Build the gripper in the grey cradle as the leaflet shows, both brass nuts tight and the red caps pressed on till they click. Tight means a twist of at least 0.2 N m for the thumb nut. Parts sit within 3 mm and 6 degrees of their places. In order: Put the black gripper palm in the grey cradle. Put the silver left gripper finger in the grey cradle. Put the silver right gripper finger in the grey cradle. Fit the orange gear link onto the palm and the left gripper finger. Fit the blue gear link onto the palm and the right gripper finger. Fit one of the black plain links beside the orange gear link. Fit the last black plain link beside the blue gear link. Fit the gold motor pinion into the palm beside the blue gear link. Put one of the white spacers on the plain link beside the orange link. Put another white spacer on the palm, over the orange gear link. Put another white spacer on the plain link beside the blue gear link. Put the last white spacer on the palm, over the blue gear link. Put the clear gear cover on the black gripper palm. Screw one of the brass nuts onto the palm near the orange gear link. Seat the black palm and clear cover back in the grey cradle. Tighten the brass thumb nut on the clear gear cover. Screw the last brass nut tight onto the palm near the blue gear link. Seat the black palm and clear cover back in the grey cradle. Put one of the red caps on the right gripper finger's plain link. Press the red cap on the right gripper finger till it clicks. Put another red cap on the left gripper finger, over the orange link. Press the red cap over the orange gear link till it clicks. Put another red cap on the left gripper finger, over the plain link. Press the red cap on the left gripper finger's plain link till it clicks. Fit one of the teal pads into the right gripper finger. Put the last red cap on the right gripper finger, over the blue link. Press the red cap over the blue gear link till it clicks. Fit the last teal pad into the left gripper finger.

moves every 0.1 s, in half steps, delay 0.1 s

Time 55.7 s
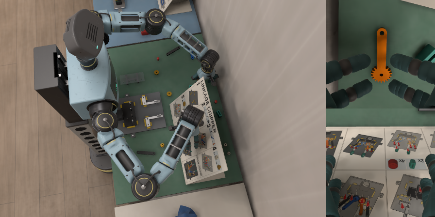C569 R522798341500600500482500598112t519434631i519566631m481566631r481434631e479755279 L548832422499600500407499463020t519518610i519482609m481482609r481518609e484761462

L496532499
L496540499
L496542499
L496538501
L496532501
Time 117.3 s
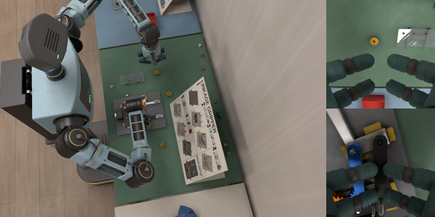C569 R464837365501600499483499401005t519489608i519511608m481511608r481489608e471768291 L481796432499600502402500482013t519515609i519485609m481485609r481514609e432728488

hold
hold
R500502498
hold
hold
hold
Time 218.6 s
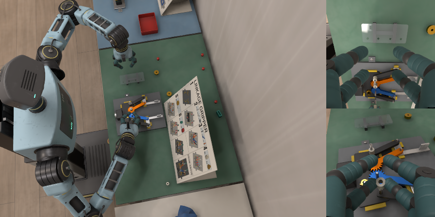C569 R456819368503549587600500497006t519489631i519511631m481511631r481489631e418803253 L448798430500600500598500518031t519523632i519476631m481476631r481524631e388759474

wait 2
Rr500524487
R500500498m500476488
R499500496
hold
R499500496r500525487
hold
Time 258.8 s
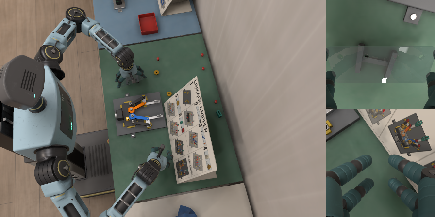C569 R493815321525582552590500457020t519482631i519518631m481518631r481482631e426783239 L451829424500600500408500462112t519573626i519428627m481428628r481573627e392769471

L494484341500374500500
L494492339500374500500
L493496352500378500500e595550409
L493498370500386500500e585526419
L494504401500408498500e565506439
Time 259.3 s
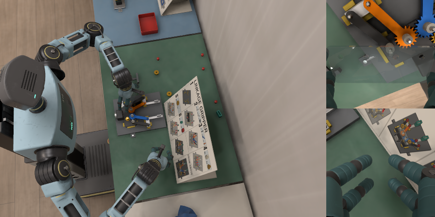C569 R494815321524582552590500457020t519482631i519518631m481518631r481482631e427783239 L450824392499600500472500404112t519573626i519428627m481428628r481573627e412780457

L496510431500432498500e543502459
L497510462498460499500
hold
hold
hold
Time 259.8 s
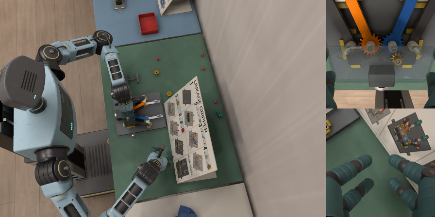C569 R494815320524582552590500457020t519482631i519518631m481518631r481482631e426783239 L450825378500600500517500402112t519573626i519428627m481428628r481573627e421781448

hold
hold
L497504503
L497508503502502500500
L496510501
L496508501
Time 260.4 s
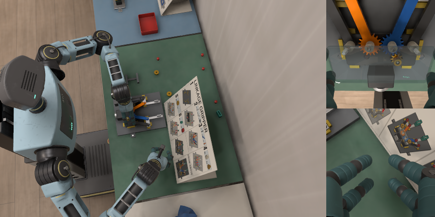C569 R494815320524582552590500457020t519482631i519518631m481518631r481482631e426783239 L450826378500600500518500402112t519573626i519428627m481428628r481573627e420781448

L498508500
L498506500
L498506500
hold
hold
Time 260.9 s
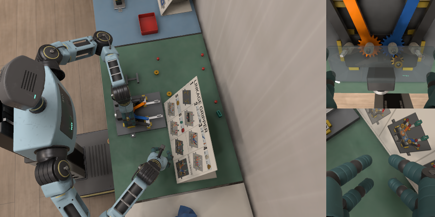C569 R494815320524582552590500457020t519482631i519518631m481518631r481482631e426783239 L450828378500600501517501402112t519573626i519428627m481428628r481573627e420782448

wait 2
L499504502
L499508502
L498508500
L496508501
L496506501
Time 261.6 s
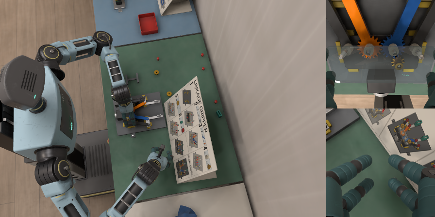C569 R494815320524582552590500457020t519482631i519518631m481518631r481482631e426783239 L450829378500600500517501402112t519573626i519428627m481428628r481573627e420782448

L498506500
L498506500
L498506500
L498508500
L498508500
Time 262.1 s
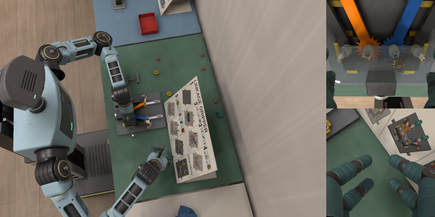C569 R494815320524582552590500457020t519482631i519518631m481518631r481482631e426783239 L450830378500600501517501402112t519573626i519428627m481428628r481573627e420783448

hold
L498504500
hold
hold
hold
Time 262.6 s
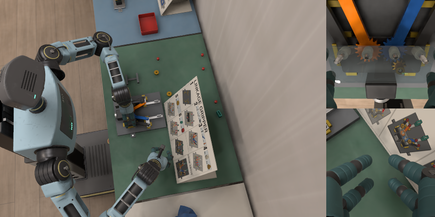C569 R494815320524582552590500457020t519482631i519518631m481518631r481482631e426783239 L450832378500600501517501402112t519573626i519428627m481428628r481573627e419783448

Lt500494502i500509503m500511504r500490504
Lt500498501i500503501m500503501r500497501
Lt500501499i500499499m500499499r500501499
Lt500503498i500497498m500497498r500503498
Lm500498499
hold
Li500498499m500497498
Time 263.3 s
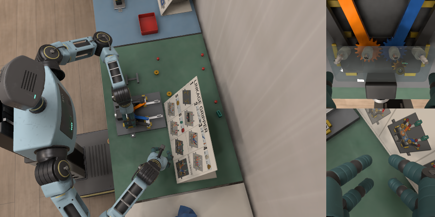C569 R494815320524582552590500457020t519482631i519518631m481518631r481482631e426783239 L450832378500600500517500402112t519576624i519425625m481425626r481576625e419783448

Lt500501500r500501499
L499496502i500498499
L499484502t500501500
L506470507r500501500
L523452517
L542440529
L550446535
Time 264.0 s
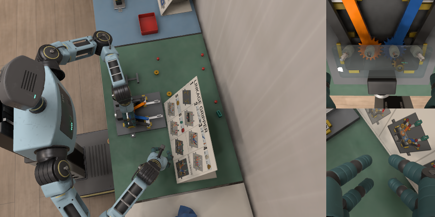C569 R494815320524582552590500457020t519482631i519518631m481518631r481482631e426783239 L451828379500600500517500402112t519577624i519423624m481422624r481578624e420782448

L545460532
L530478522
hold
hold
hold
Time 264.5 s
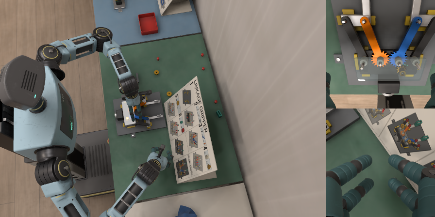C569 R494815321524582552590500457020t519482631i519518631m481518631r481482631e426783239 L459821384500600500517500402112t519578624i519423624m481422624r481578624e421777450

L499498502
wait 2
Lt500499501i500501501m500501501r500498501
Lt500495503i500505503m500505503r500495503
Lt500491506i500509506m500509506r500491506
Lt500490506i500510506m500510506r500490506
hold
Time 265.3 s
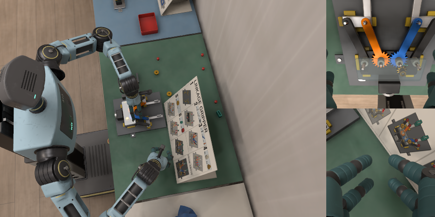C569 R494815320524582552590500457020t519482631i519518631m481518631r481482631e426783239 L459821385500600500517500402112t519571628i519428628m481428628r481572628e421777450

hold
Lm500502501
hold
Lt500494500i500507500m500507500r500493500
Lt500488500i500513500m500513500r500487500
Lt500488500i500512500m500512500r500487500
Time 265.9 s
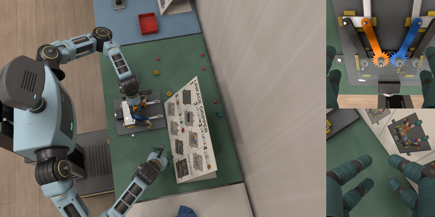C569 R494815320524582552590500457020t519482631i519518631m481518631r481482631e426783239 L459821385500600500517500402109t519563631i519437631m481437631r481563631e421777450

Lt500489500i500512500m500512500r500488500
Lt500489500i500512500m500512500r500488500
Lt500489500i500512500m500512500r500488500
Lt500489500i500512500m500512500r500488500
Lt500489500i500512500m500512500r500488500
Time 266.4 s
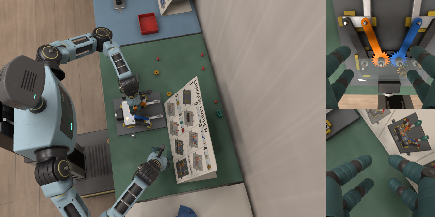C569 R494815320524582552590500457020t519482631i519518631m481518631r481482631e426783239 L459821385500600500517500402072t519544631i519455631m481455631r481545631e421777450

Lt500489500i500512500m500512500r500488500
Lt500488500i500512500m500512500r500488500
Lt500492500i500508500m500508500r500492500
Lt500493498i500511498m500511498r500489498
Lt500496500i500504500m500505500r500496500
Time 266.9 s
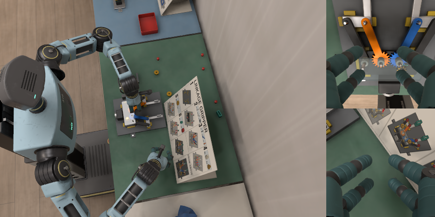C569 R494815320524582552590500457020t519482631i519518631m481518631r481482631e426783239 L459821385500600500517500402041t519528631i519471631m481471631r481529631e421777450

Lt500492499i500511498m500511498r500489498
Lt500485496i500521493m500521493r500479493
Lt500501500i500499500m500499500r500501500
L498500500498498500500i500493502m500493502r500507502
L500500502498496500500
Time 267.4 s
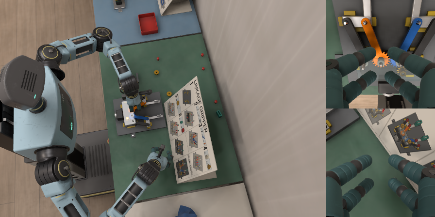C569 R494815320524582552590500457020t519482631i519518631m481518631r481482631e426783239 L459821385500600500517500402019t519519629i519484628m481484628r481516628e421777450

L503500505500490498500
L511500510500482498500
L517500512501472498500
L525500519501460498500
L532500523501450498500
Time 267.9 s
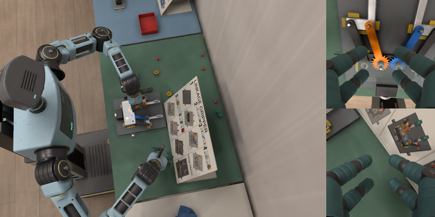C569 R494815321524582552590500457020t519482631i519518631m481518631r481482631e426783239 L461821386500600500528500404033t519525631i519475631m481475631r481525631e421777450

L540502529501442498500
L547502534501434496500
L552502537501430496500
L557502540503430495500
L559502541503430497500
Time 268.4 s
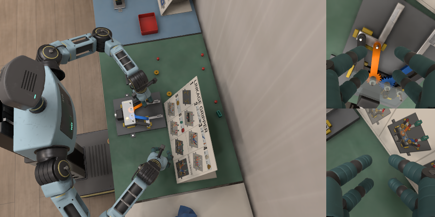C569 R494815321524582552590500457020t519482631i519518631m481518631r481482631e426783239 L470821392502600501565500424033t519525631i519475631m481475631r481525631e421777450

L562502543503430497500
L562502543503428497500
L562502543503428497500
L562502543503428497500
L562500543505428497500
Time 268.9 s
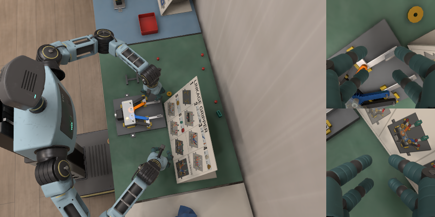C569 R494815321524582552590500457020t519482631i519518631m481518631r481482631e426783239 L483822400501600504593501464033t519525631i519475631m481475631r481525631e424777447

L559502541505428497500
L557502538505430497500
L552506535503432497500
L544510530504438499500
L535516524504446499500
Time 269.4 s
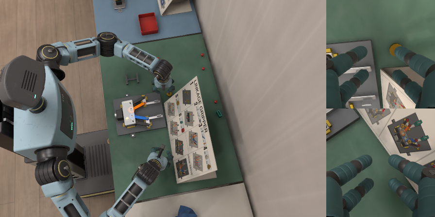C569 R494815321525582552590500457020t519482631i519518631m481518631r481482631e426783239 L495823408499600507599500512033t519525631i519475631m481475631r481525631e428776442

L528520520504456499500
L520520516502468500500
L513516509501478498500
hold
L501504504501494498500
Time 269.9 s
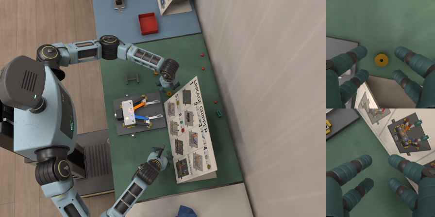C569 R494815320524582552590500457020t519482631i519518631m481518631r481482631e426783239 L500827411497600508593500537033t519525631i519475631m481475631r481525631e431775438

hold
hold
hold
L498508500500508500500
L500518500498518500500
L500532500498524500500
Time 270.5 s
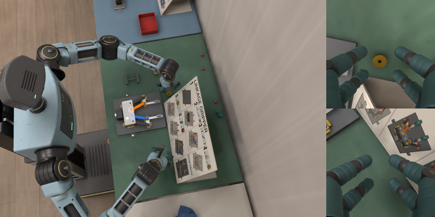C569 R494815320524582552590500457020t519482631i519518631m481518631r481482631e426783239 L500827412497600509593499538033t519525631i519475631m481475631r481525631e431775437

L500540500498526500500
L499542502500520500500
L499540502
L498534500
L498526500
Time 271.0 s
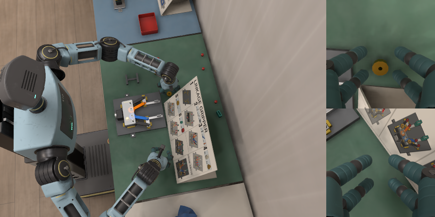C569 R494815321524582552590500457020t519482631i519518631m481518631r481482631e426783239 L501835412497600509597500524034t519525631i519475631m481475631r481525631e431777436

L498518500
L498512500
L498508500
hold
hold
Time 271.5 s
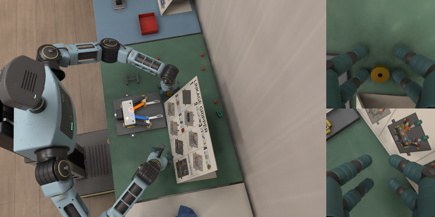C569 R494815320524582552590500457020t519482631i519518631m481518631r481482631e426783239 L501839411498600509597500523034t519525631i519475631m481475631r481525631e431779435

L496500501
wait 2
Lt500495500i500505500m500505500r500495500
Lt500491500
Lt500496500i500505500m500505500
Lt500496500i500505500m500505500r500495500
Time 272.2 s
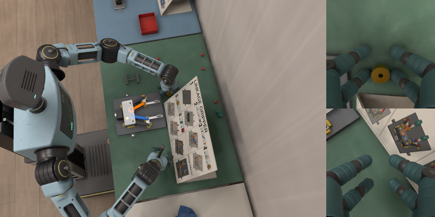C569 R494815320524582552590500457020t519482631i519518631m481518631r481482631e426783239 L501839411498600508597500523024t519519631i519479631m481479631r481522631e431779436

Lt500497500i500505500m500505500r500495500
Lr500495500
Li500503499m500504499r500496499
Lt500499499i500503498m500505498r500496498
Lt500500499i500502499
hold
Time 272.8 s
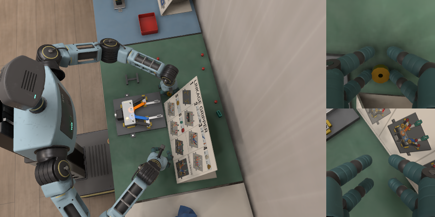C569 R494815320524582552590500457020t519482631i519518631m481518631r481482631e426783239 L501839411498600508597500523014t519515630i519486630m481482631r481519631e431779436

Lm500504499
hold
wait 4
L496488501
L494474499500498500500
L480446495500486500500e493496514
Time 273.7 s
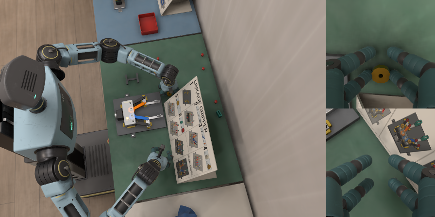C569 R494815320524582552590500457020t519482631i519518631m481518631r481482631e426783239 L501839411498600508597500523013t519516630i519486630m481482631r481519631e431779436

L460424487500470500500
L428416474500448500500
L399420465500428500500e467498551
L369440454500414500500e462488563
L349462446499406502500e459474570
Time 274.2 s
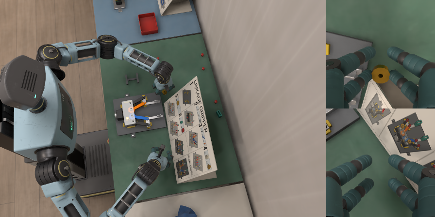C569 R494815320524582552590501457020t519482631i519518631m481518631r481482631e426783239 L494827409497600508591499540013t519516630i519486630m481482631r481519631e427779442

L336482443499402504500e458472566
L332494442497400505500e458476558
L343500446498402507500e461492542
L361502452497408505500
L392504463497426505500
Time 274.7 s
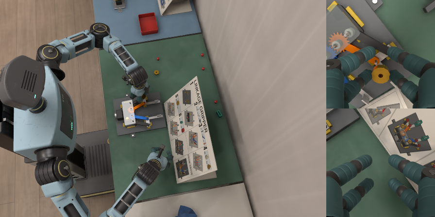C569 R494815321524582552590501457020t519482631i519518631m481518631r481482631e426783239 L462821397495600504543498590013t519516630i519486630m481482631r481519631e418775455

L424508473497446505500
L455508484499468504500
hold
hold
hold
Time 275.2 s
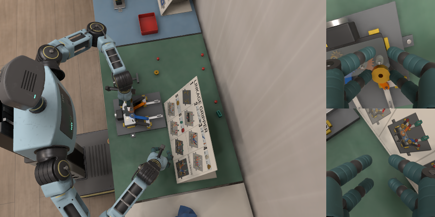C569 R494815321524582552590500457020t519482631i519518631m481518631r481482631e427783239 L447822392492600501509500600013t519516630i519486630m481482631r481519631e414777457

hold
hold
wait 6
L498502500498500500500
L498506500
L498508500
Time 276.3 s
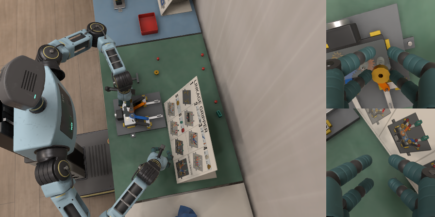C569 R494815321524582552590500457020t519482631i519518631m481518631r481482631e427783239 L447823391491600501508500600013t519516630i519486630m481482631r481519631e414777457

L498508500
L498508500
L498508500
hold
L498504500
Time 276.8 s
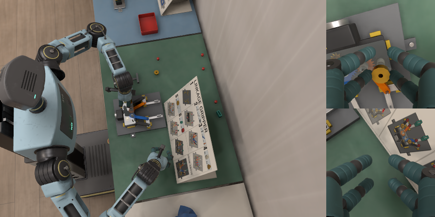C569 R494815321524582552590500457020t519482631i519518631m481518631r481482631e427783239 L447825391491600500508501600013t519516630i519486630m481482631r481519631e414778457

hold
hold
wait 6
L499504502500498500500
L499508502499498502500
L498510500
